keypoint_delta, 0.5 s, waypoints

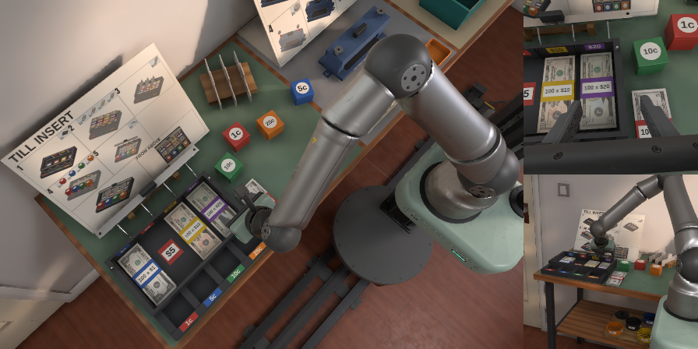R -58 933 245, -45 78 43, 69 0 72, 72. Base. Camera 1038, 1 94 33, 100 -1 0

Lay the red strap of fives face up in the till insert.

R575533523497500497505500504 B500500500
